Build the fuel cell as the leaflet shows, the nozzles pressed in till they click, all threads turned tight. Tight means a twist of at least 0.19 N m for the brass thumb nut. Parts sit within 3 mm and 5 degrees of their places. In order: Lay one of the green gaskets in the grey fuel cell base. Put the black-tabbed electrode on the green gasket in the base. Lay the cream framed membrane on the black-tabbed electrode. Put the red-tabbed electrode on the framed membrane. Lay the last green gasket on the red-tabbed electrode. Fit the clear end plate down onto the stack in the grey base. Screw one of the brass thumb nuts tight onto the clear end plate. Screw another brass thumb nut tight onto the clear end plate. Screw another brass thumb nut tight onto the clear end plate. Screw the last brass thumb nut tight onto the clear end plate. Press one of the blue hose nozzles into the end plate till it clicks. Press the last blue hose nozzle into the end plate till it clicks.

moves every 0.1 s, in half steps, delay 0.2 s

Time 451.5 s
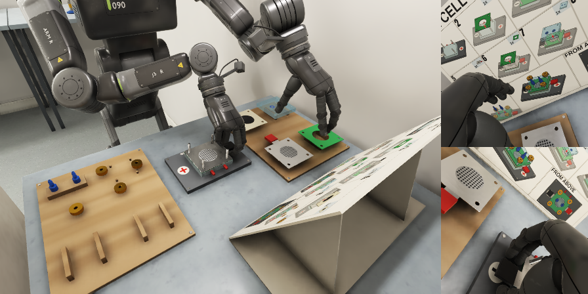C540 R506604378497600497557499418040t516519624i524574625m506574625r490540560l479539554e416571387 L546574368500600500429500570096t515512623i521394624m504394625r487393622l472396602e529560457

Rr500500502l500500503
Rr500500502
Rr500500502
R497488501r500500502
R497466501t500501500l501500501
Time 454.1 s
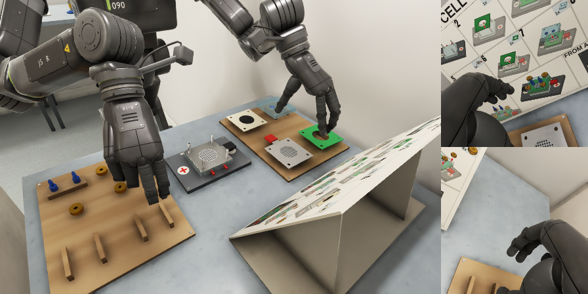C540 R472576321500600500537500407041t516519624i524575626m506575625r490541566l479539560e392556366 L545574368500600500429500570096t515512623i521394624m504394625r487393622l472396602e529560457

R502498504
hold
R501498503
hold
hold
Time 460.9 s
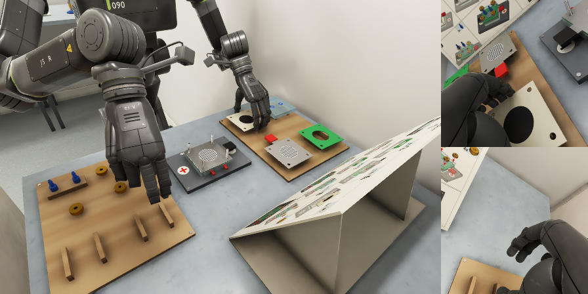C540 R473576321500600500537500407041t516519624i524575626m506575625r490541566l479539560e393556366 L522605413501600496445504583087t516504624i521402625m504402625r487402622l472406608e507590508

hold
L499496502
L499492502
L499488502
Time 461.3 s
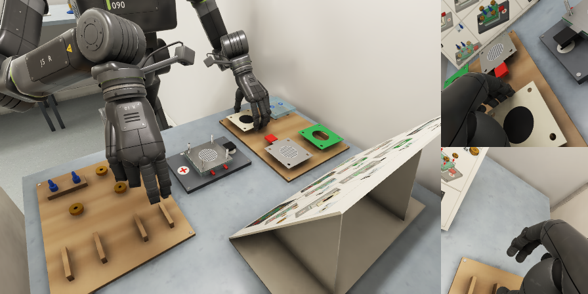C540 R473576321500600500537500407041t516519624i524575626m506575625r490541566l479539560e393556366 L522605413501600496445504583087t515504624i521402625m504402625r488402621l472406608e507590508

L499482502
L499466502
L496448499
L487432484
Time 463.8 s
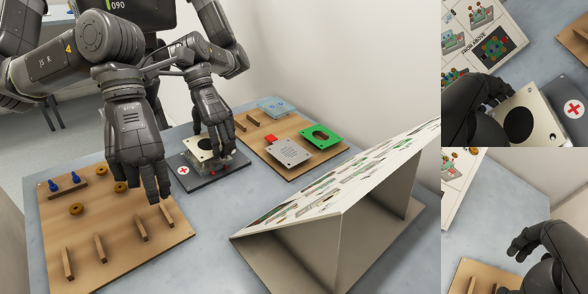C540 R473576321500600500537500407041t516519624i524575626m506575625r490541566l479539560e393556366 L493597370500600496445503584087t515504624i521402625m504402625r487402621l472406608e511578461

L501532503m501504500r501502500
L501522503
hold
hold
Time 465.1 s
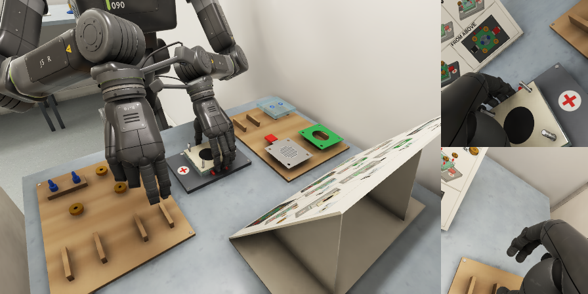C540 R473576321500600500537500407041t516519624i524575626m506575625r490541566l479539560e393556366 L494604370499600496446503584094t515508624i521399625m505400625r487400621l472405607e510580463

Lm499496500
hold
Lm500501500l500499500
Ll500501501
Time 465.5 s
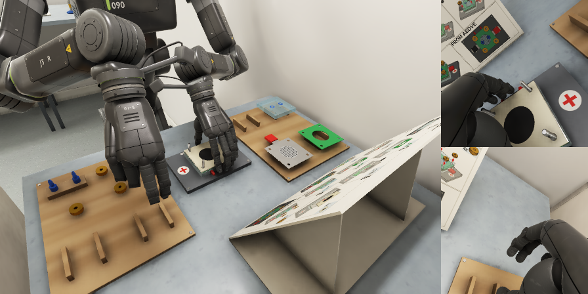C540 R473576321500600500537500407041t516519624i524575626m506575625r490541566l479539560e393556366 L494604370499600496446503584096t515512623i521394624m504392625r487393621l472396602e510580463

Li500501500l500500501
hold
hold
L499498502
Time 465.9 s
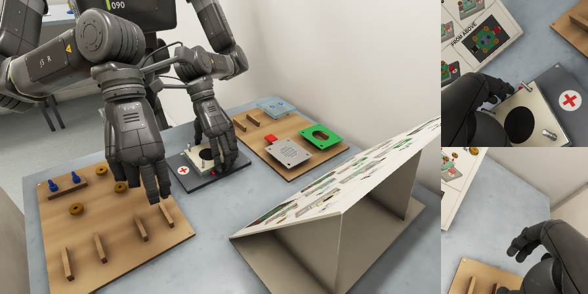C540 R473576321500600500537500407041t516519624i524575626m506575625r490541566l479539560e393556366 L494604370499600496446503584096t515513623i521395624m504393625r487393621l472396603e510580463

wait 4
L501488503
L501472503
L499456502
L499444502
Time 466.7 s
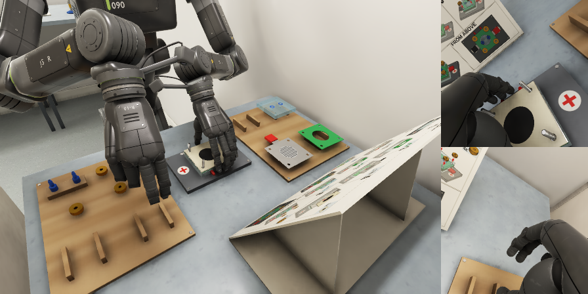C540 R473577321500600500537500407041t516519624i524575626m506575625r490541566l479539560e393556366 L494603370499600496446503584096t515513623i521395624m504393625r487393621l472397603e510580463

L499442502
L501450503e510480478
L501466503
L501482503
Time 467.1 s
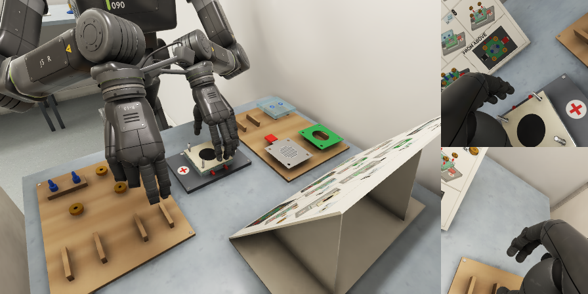C540 R473576321500600500537500407041t516519624i524575626m506575625r490541566l479539560e393556366 L494594370499600496446503584096t515513623i521395624m504393625r487393621l472397603e511577460

hold
hold
hold
hold
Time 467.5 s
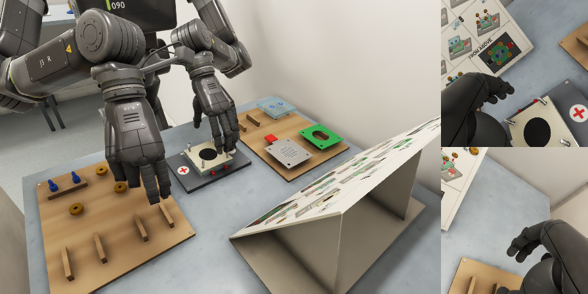C540 R473576321500600500537500407041t516519624i524575626m506575625r490541566l479539560e393556366 L493590370499600496446503584096t515513623i521395624m504393625r487393621l472397603e512575458

Lr500505501
Li501500500m501501500r500531499l501514505
Li502500500m502501500r501561476l505545501
Lr502555455l507561476
Lr498529452l504545452
Lr500506472l501515458
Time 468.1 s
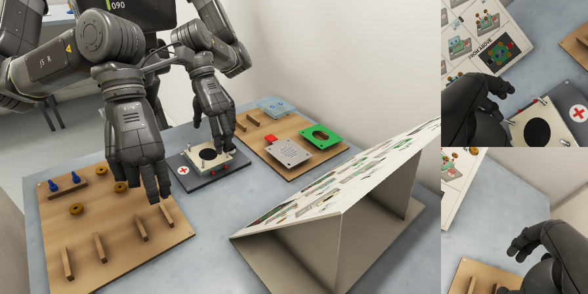C540 R473576321500600500537500407041t516519624i524575626m506575625r490541566l479539560e393556366 L493590370499600496446503584096t515512623i523395624m505394625r491444608l476432609e512575458

Lr501501491l500500479
Lr501500498l501500496
Lr501500498l501500498
hold
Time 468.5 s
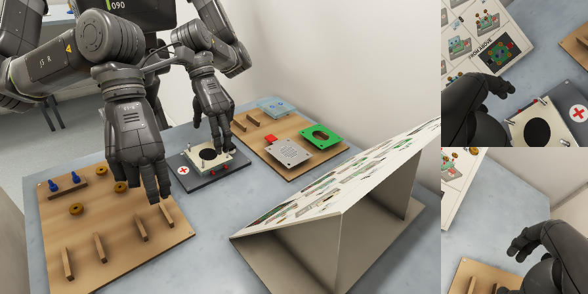C540 R473576321500600500537500407041t516519624i524575626m506575625r490541566l479539560e393556366 L493590370499600496446503584096t515512623i523395624m506394625r490460570l478461561e512575458

L503498502500504500500t500492501i500508501m500504500r500500497
L514498507500514500500t500486501i500513501m500510500
L527498511501524498500t500484501i500515501m500513500
L532500514501528498500t500487500i501513500m500513500
L532500514500530500500t500487500i501513500m501513500
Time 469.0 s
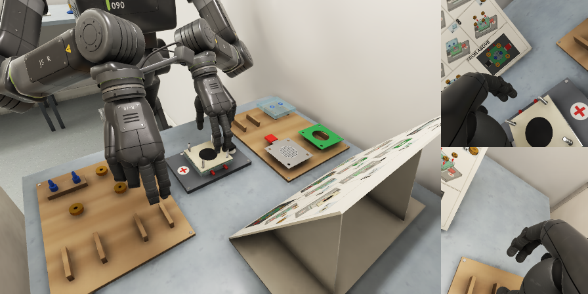C540 R473577321500600500537500407041t516519624i524575626m506575625r490541566l479539560e393556366 L495590371499600496451503587083t515502624i523405625m506401625r490459567l479461560e513575459

L530500513500530500500t500487500i500512500m501512500
L530500513500530500500t500494500i500505500m500512500
L530500513500530500500t500497500i500505500m500506500
L528500512500528500500t500497500m500505500
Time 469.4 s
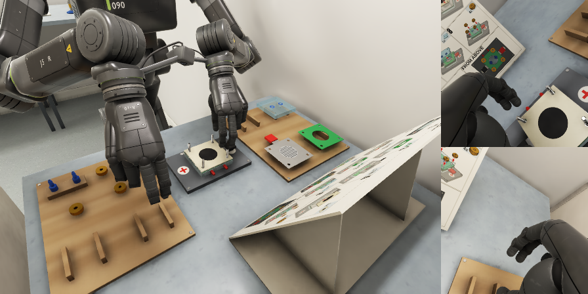C540 R473576321500600500537500407041t516519624i524575626m506575625r490541566l479539560e393556366 L501590373499600497470502595051t515486624i524421625m507417625r490459567l479461560e521574465

L519498508m500503500
L507498504500506500500t500499500m500501500
Lt500495500i499504500m500502500r500500498l500500499
Lt500499500i500501500m500501500r500500499l500499500
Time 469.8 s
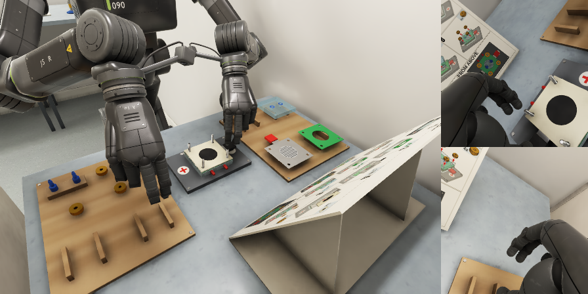C540 R473576321500600500537500407041t516519624i524575626m506575625r490541566l479539560e393556366 L506590375499600497485502599043t515483624i524425625m506424625r490459567l479461560e526572470

Lt500496500i500502500m500502500
Lt500501500i500498500m500500501l500500501
hold
L498500503
hold
Lm500500499
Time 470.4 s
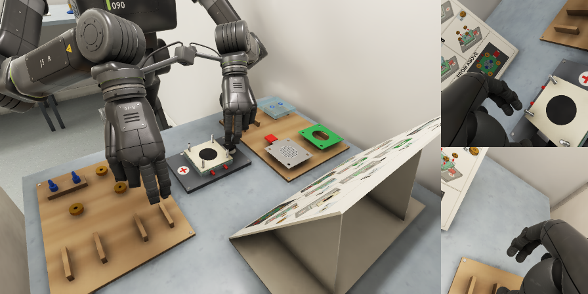C540 R473576321500600500537500407041t516519624i524575626m506575625r490541566l479539560e393556366 L506590375499600497485502599041t515481624i523425625m506425626r490459566l478461560e526572470

hold
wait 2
Le491508499
Le469526496
L499498502e448538494
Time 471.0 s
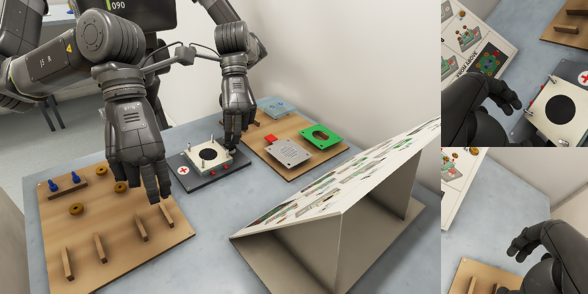C540 R473576321500600500537500407041t516519624i524575626m506575625r490541566l479539560e393556366 L506591375499600497485502599041t515481624i523425625m506425625r490459566l478461560e526572470

Le438542492
Le437538489
L501500503e455526491
Le479510495
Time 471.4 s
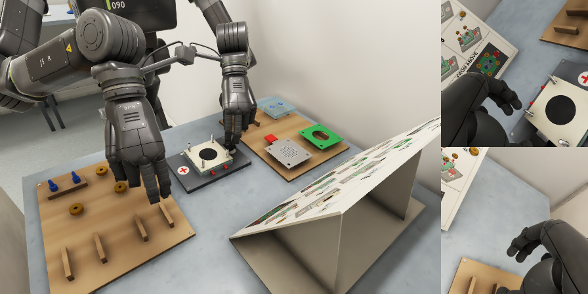C540 R473576321500600500537500407041t516519624i524575626m506575625r490541566l479539560e393556366 L506591375498600497485502599041t515481624i523425625m506425625r490459566l478461560e517578469

hold
hold
hold
L514500507500516500500
L528500512501530498500
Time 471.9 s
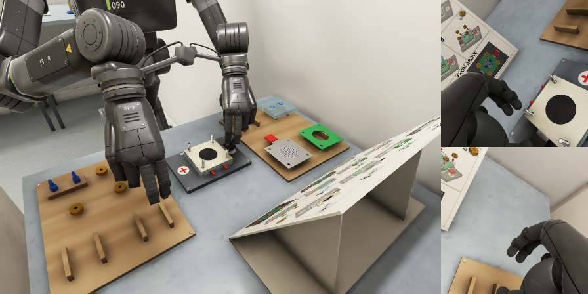C540 R473576321500600500537500407041t516519624i524575626m506575625r490541566l479539560e393556366 L506591375499600498485502599041t515481624i523425625m506425625r490459566l478461560e512581468

L536498515498534499500
L533498512498530499500
L532500514500530500500
L530500513500532500500
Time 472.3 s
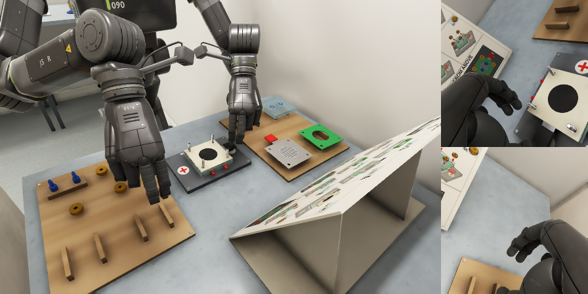C540 R473577321500600500537500407041t516519624i524575626m506575625r490541566l479539560e393556366 L510591376499600498501502600041t515481624i523425625m506425625r490459566l478461560e516579470

L532500514500532500500
L531500511501532498500
L533500512501534498500
L536502515501536498500
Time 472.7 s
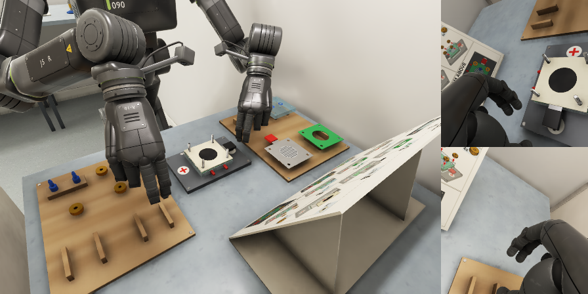C540 R473576321500600500537500407041t516519624i524575626m506575625r490541566l479539560e393556366 L517591379499600498522502597041t515481624i523425625m506425625r490459566l478461560e522576473

L539502517500538500500
L539504517500540500500
L539506517500540500500
L538508516501540498500
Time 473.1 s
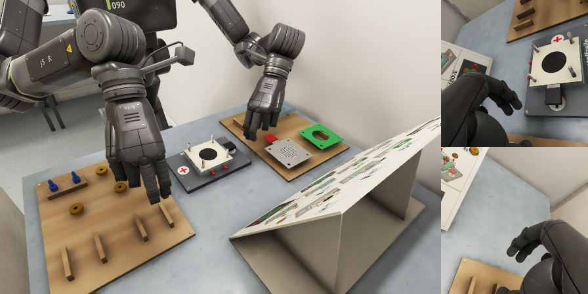C540 R473576321500600500537500407041t516519624i524575626m506575625r490541566l479539560e393556366 L524592381499600499546501589041t515481624i523425625m506425625r490459566l478461560e528572473

L539510514501538498500
L539512514501538498500
L538514516500538500500
L532512514500534500500
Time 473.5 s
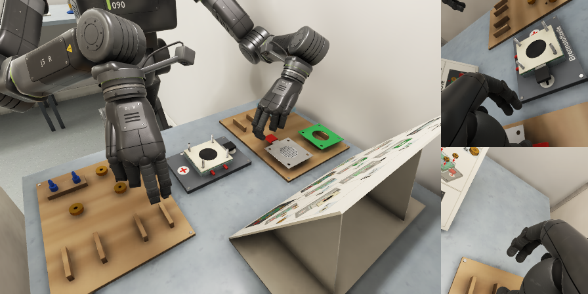C540 R473576321500600500537500407041t516519624i524575626m506575625r490541566l479539560e393556366 L532594384500600500568500573041t515481624i523425625m506425625r490459566l478461560e531566471

L519506511500522500500
hold
hold
hold
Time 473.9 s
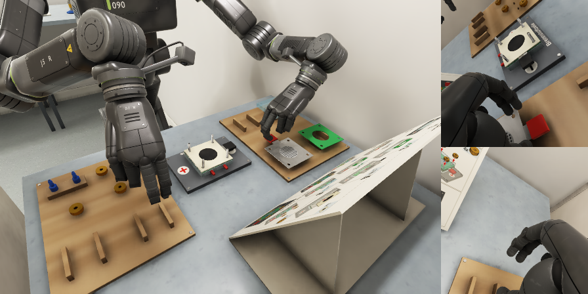C540 R473576321500600500537500407041t516519624i524575626m506575625r490541566l479539560e393556366 L539597386499600500583501556041t515481624i523425625m506425625r490459566l478461560e533562467

hold
L500498500e483512486
Le466524475
Le458528469
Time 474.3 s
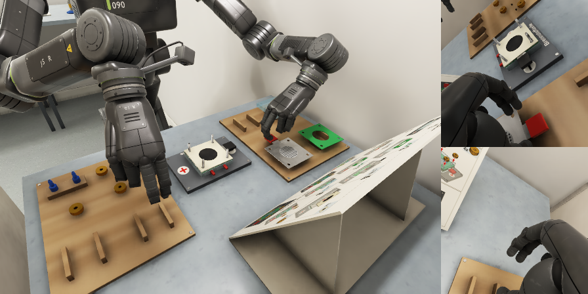C540 R473576321500600500537500407041t516519624i524575626m506575625r490541566l479539560e393556366 L539597387500600500583500556041t515481624i523425625m506425625r490459566l478461560e533562467

L497498501499500497500e458524469
Le457520467
Le457516464
Le458510462
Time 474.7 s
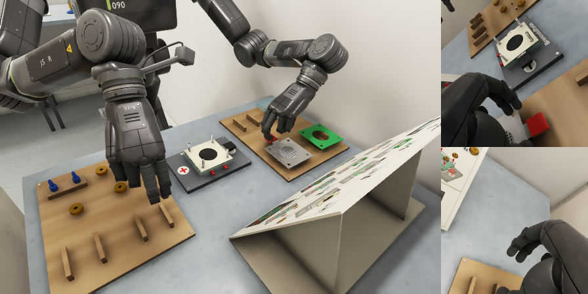C540 R473576321500600500537500407041t516519624i524575626m506575625r490541566l479539560e393556366 L539597386500600500583500556041t515481624i523425625m506425625r490459566l478461560e524568461

Le458506462
L499498502e461502464
Le477500477
hold
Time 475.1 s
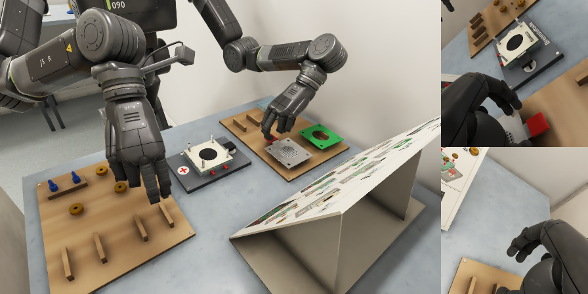C540 R473576321500600500537500407041t516519624i524575626m506575625r490541566l479539560e393556366 L539597386500600500583500556041t515481624i523425625m506425625r490459566l478461560e517570455

hold
hold
L491512513502500501500e500512514
L483526522e502524530
L483536522e504524537
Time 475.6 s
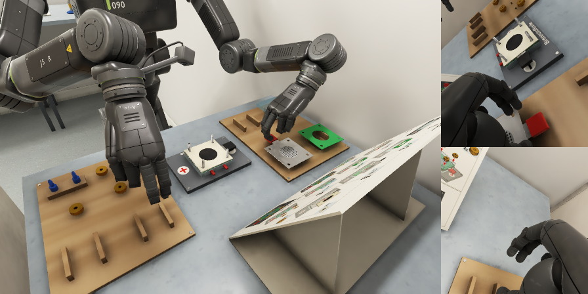C540 R473576321500600500537500407041t516519624i524575626m506575625r490541566l479539560e393556366 L539597386500600500583500556041t515481624i523425625m506425625r490459566l478461560e514571454

L491532513e509514530
L497520505e509506516
L499508502
hold
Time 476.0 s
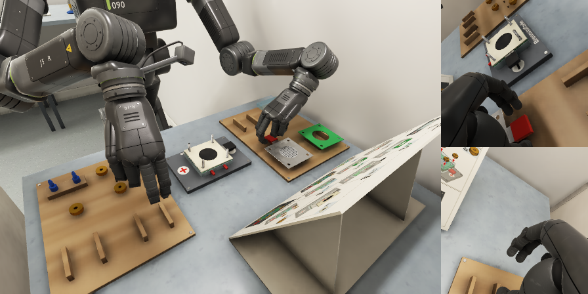C540 R473576321500600500537500407041t516519624i524575626m506575625r490541566l479539560e393556366 L536603390500600501583500556041t515481624i523425625m506425625r490459566l478461560e515574459

hold
hold
hold
Lt500497500i500503500m500502500
Lt500495500i500505500m500504500
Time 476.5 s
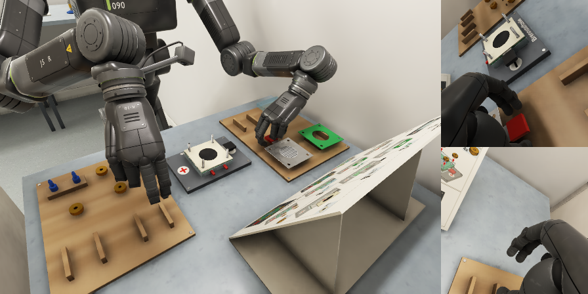C540 R473576321500600500537500407041t516519624i524575626m506575625r490541566l479539560e393556366 L536604390500600501583500556041t515481624i523425625m506425625r490459566l478461560e515575460

Lm500504500
Lt500496500i500505500m500504500
Lt500496500i500505500m500504500
Lt500496500i500505500m500504500
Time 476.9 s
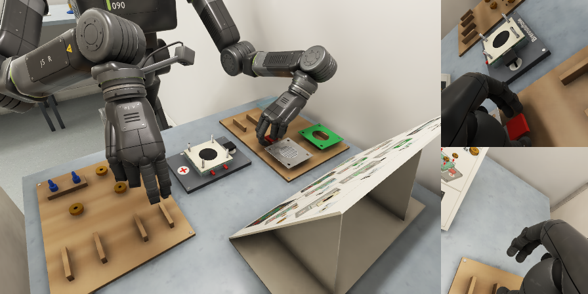C540 R473576321500600500537500407041t516519624i524575626m506575625r490541566l479539560e393556366 L536605390500600501583500556031t515476624i523430625m506429625r490459566l478461560e515575460

Lt500496500i500505500m500504500
Lt499496500i500505500m500504500
Lt499501500i500500499m500504501
Li500499499m500504500
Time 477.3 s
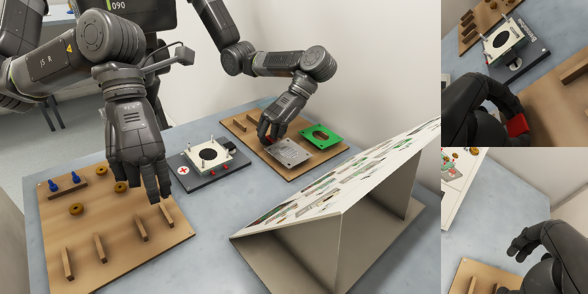C540 R473576321500600500537500407041t516519624i524575626m506575625r490541566l479539560e393556366 L536605390500600501583500556024t515474625i524435626m506434625r490459566l478461560e515575460

Lt501491498i500505499m500502499l501500499
Lt502478494i499511498m499506497r500500498l501500497
Lt503468489i498515496m499511495r500500497
Lt503468488i497516495m499513494r500500497l501500497
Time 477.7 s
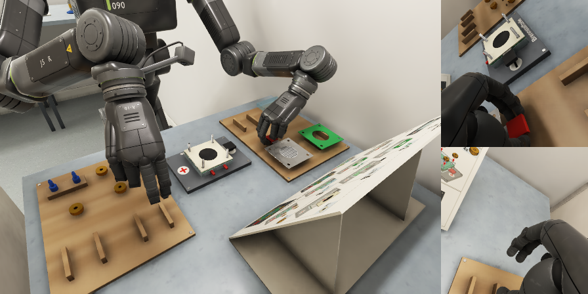C540 R473576321500600500537500407041t516519624i524575626m506575625r490541566l479539560e393556366 L536604390500600501583500556022t515473625i524436625m506436625r490459566l479461560e515575460

Li497517494m500514494r500500497l501500497
L499494502r500500497
L499488502t504469488r500500497l500500498e511494505
L499468502498498499500r500500497l500500498e519492511
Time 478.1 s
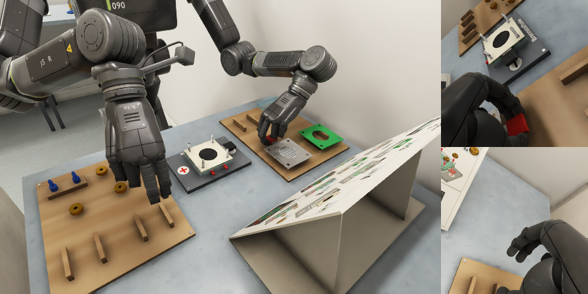C540 R473576321500600500537500407041t516519624i524575626m506575625r490541566l479539560e393556366 L536605390500600501583500556020t515471624i523437626m506436625r490460562l479461556e515575460

L499448502497494498500e524490514
L497432501493482496500r500499498l500499498e523496523
L491430499492470494500e520502531
L479442495492462494500e505512525
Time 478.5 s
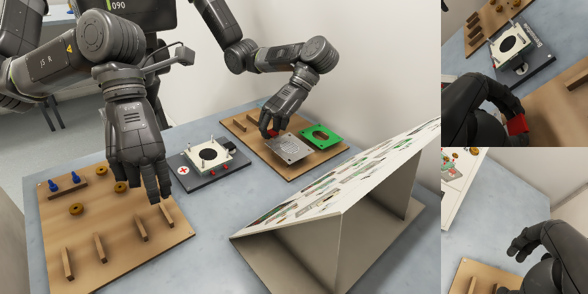C540 R473576321500600500537500407041t516519624i524575626m506575625r490541566l479539560e393556366 L536598390501600499581500558020t515471624i524437626m507436625r490460559l479461553e518573461

L466462487495462497500r499499498l500499499
L454480479498462499500
L446492473500462500500e472520503
L443498474498460499500t505469488m498515493r500498499l500499499e485516512
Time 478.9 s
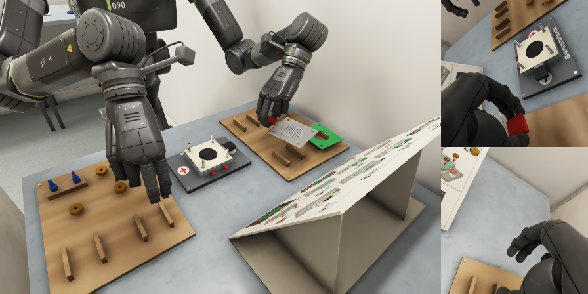C540 R473576321500600500537500407041t516519624i524575626m506575625r490541566l479539560e393556366 L532588387505600496564500577020t515471624i524437626m507436625r490458557l478459552e519575466

L443498474498460499500e494510513
L443498474500462500500e492508504
L443498474500462500500e491506499
L440500474500460500500e487506494
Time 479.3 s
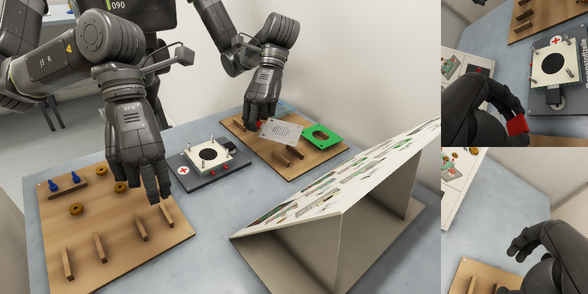C540 R473576321500600500537500407041t516519624i524575626m506575625r490541566l479539560e393556366 L521588382506600497541500591020t515471625i523437626m505436625r490457556l478458551e515579468

L441498473500460500500e492500490
L441498473498462499500e498492484
L443498474498462499500e503486481
L445498475500462500500e502484472
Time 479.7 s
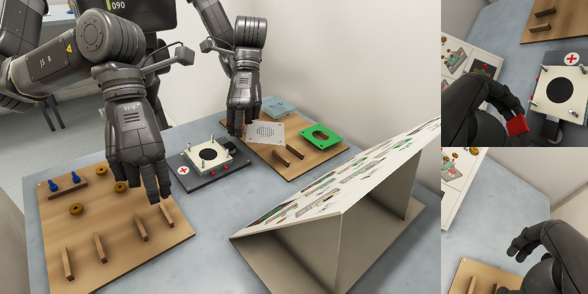C540 R473576321500600500537500407041t516519624i524575626m506575625r490541566l479539560e393556366 L509588376507600500515499599020t515472625i523437626m505436625r490457555l478458550e513580466

L445498475499460502500e500480464
L443498474500460500500e496476459
L443498474500460500500e492472454
L443498474500460500500e481474449
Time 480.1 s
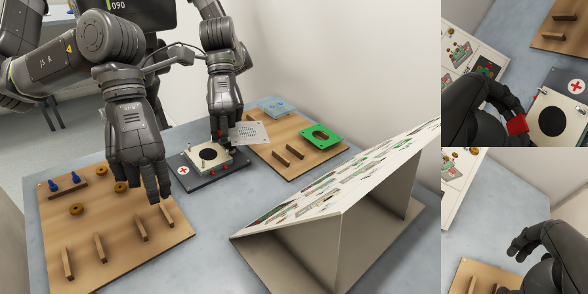C540 R473577321500600500537500407041t516519624i524575626m506575625r490541566l479539560e393556366 L497588370507600502485500599020t515472625i523437626m505436625r490457555l478458550e514575459

L445498475500462500500e461486447
L443498474500462500500t503469488i498518494m500513494e444492448
L445502475500462500500e447486450
L457514481498470499500e469482464
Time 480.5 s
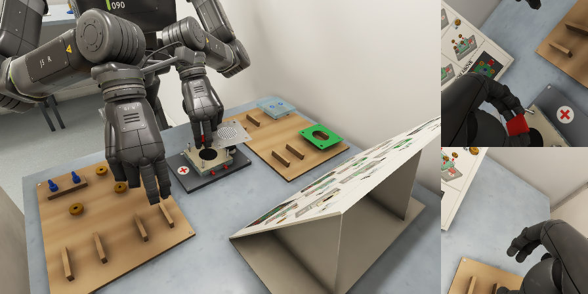C540 R473577321500600500537500407041t516519624i524575626m506575625r490541566l479539560e393556366 L487588365506600503462499593020t515472625i523437626m505436625r490457555l478458550e510572452

L473526489498480499500e487486479
L489520495500490500500e497492491
L497508501e501496496
hold
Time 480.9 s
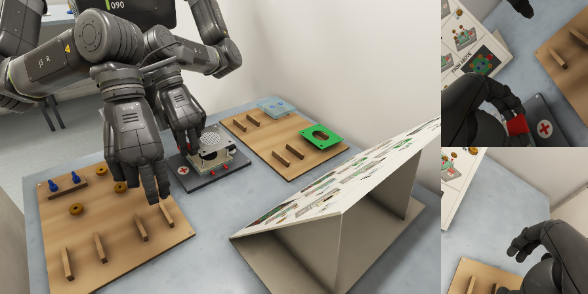C540 R473577321500600500537500407041t516519624i524575626m506575625r490541566l479539560e393556366 L479592361506600504445500584020t515472625i525437626m506436625r490457555l478458550e502570444

hold
hold
hold
hold
L502496504
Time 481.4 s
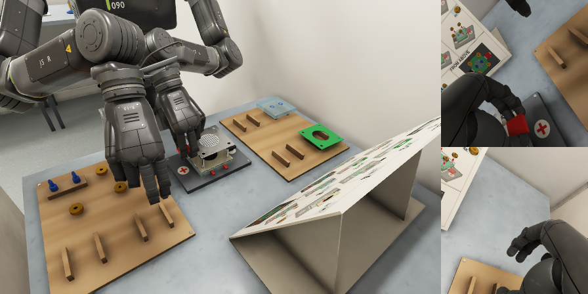C540 R473576321500600500537500407041t516519624i524575626m506575625r490541566l479539560e393556366 L479593361506600504445500583020t515472625i525437626m506436625r490457555l478458550e502569444

hold
Li496518493
hold
hold
L504508501494498501500
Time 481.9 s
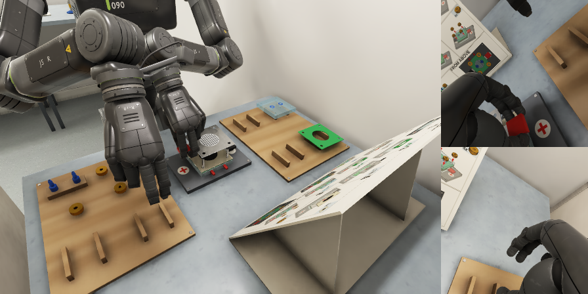C540 R473577321500600500537500407041t516519624i524575626m506575625r490541566l479539560e393556366 L479593361506600504445500583020t515472625i523437626m506436625r490457555l478458550e503569444

L508516503489498502500
L507518504493498500500
L503512502
L500508500501500496500
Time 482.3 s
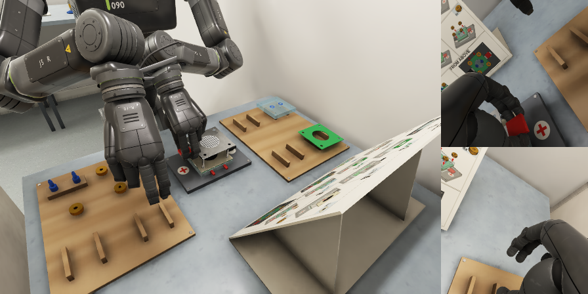C540 R473577321500600500537500407041t516519624i524575626m506575625r490541566l479539560e393556366 L480595361505600501444502583020t515472625i523437626m505436625r490457555l478458550e503571446

L499508502
L502506504
L504504505499500502500
L504500505496500507500
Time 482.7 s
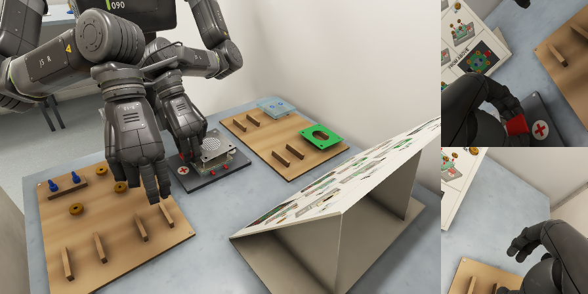C540 R473576321500600500537500407041t516519624i524575626m506575625r490541566l479539560e393556366 L480597361507600500444504583020t514472625i523437626m505436625r490457555l478458550e503572446

L504498505493500510500
L504500505492500512500
L502502504493500510500
L501506503
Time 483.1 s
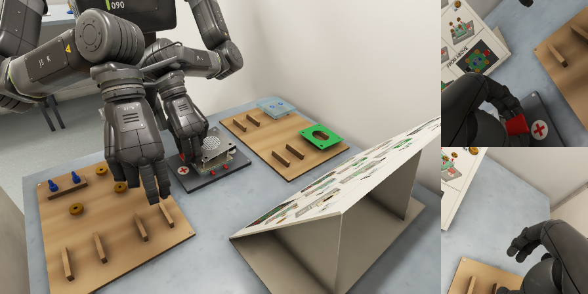C540 R473577321500600500537500407041t516519624i524575626m506575625r490541566l479539560e393556366 L480597361503600498444503583020t515472625i523437626m505437625r490457555l478458550e504573448

L499508502
hold
hold
L499504504
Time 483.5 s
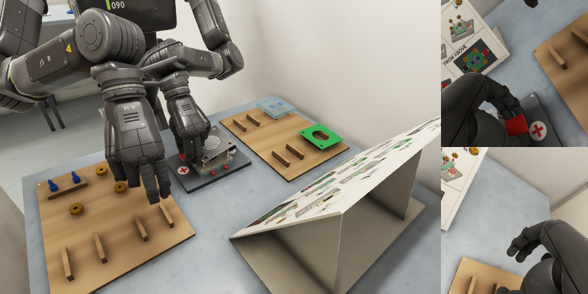C540 R473576321500600500537500407041t516519624i524575626m506575625r490541566l479539560e393556366 L480598361499600495444503583020t515472625i523437626m505437624r490457555l478458550e504574450

hold
hold
L499494502
L498484503498500503500
